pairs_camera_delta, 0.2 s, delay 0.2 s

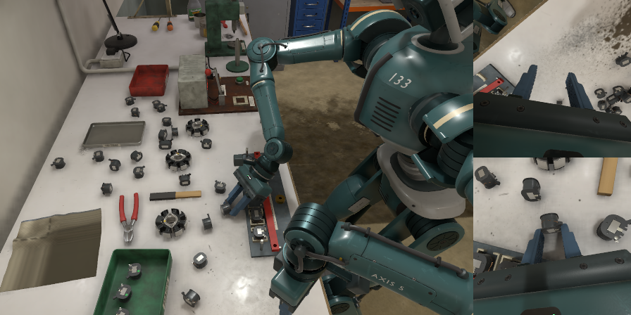R -14 140 970, -60 75 26, -46 -60 65, 29. L 105 257 619, 1 75 67, -65 51 -56, 49. Base. Camera 1568, -1 -74 -67

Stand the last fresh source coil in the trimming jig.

R: position x=+0 y=-15 z=-13 rotation rx=-0.3 ry=+0.4 rz=+0.0 grip=-29 | L: position x=+0 y=+0 z=+0 rotation rx=+0.1 ry=+0.0 rz=+0.0 | base forward=+0 left=+0 turn_left=+0.0
